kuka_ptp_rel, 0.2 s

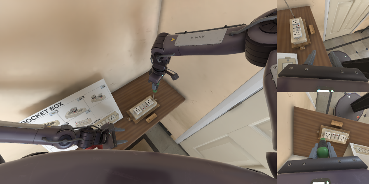R joints 103 9 -128 77 -57 20 -80, 544 -65 210, 0 0 -100, -86 52 0, 29. L joints 59 68 -126 126 3 -15 -141, 275 96 112, 25 -62 -74, -94 -34 -4, 49. Torso joints 923. Base. Head 4 57. Camera 126 7 771, 55 4 -84, 7 -100 0

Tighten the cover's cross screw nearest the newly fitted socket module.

R: PTP_REL {A1 -0.19, A2 0.12, A3 0.55, A4 -0.13, A5 -0.62, A6 -0.22, A7 -25.02}
R: GRIP(0.0)
L: PTP_REL {A1 0.08, A2 0.11, A3 0.00, A4 0.13, A5 -0.09, A6 -0.02, A7 0.01}
